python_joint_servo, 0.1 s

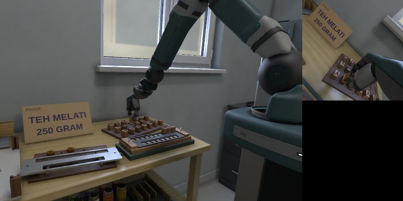R joints 82 37 112 -7 3, 158 -555 104, 3 0 -100, 11 -99 0, 9, tips 15 30 124, 15 62 125, 7 45 63. Torso joints 626. Base. Camera 596 213 365, -56 -80 -20, -82 56 5
arm.servo_j([1.425, 0.650, 1.956, -0.115, 0.046])
arm.gripper.move(0.009)
arm.move_thumb(0.015, 0.030, 0.124)
arm.move_index(0.015, 0.062, 0.125)
arm.move_middle(0.007, 0.045, 0.063)
torso.move(0.626)
base.move(0.000, 0.000, 0.000)

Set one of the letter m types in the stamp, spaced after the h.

arm.servo_j([1.479, 0.561, 2.145, -0.208, 0.044])
arm.gripper.move(0.000)
arm.move_thumb(0.015, 0.040, 0.121)
arm.move_index(0.017, 0.052, 0.122)
arm.move_middle(0.007, 0.044, 0.064)
